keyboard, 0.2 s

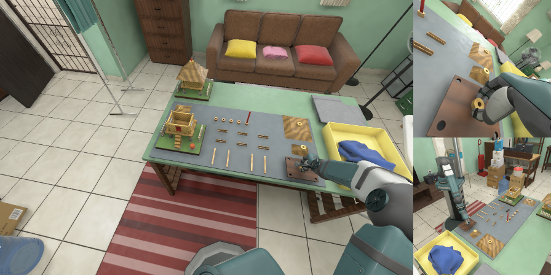R 489 750 351, 0 100 1, 53 0 85, 20, tips 15 29 124, 24 64 125, 6 64 125. Base. Head 72 54. Camera 803, 0 81 58, 100 0 0

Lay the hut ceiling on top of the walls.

> a19 r20 s4 q1 x15 thumb 0 2 -1
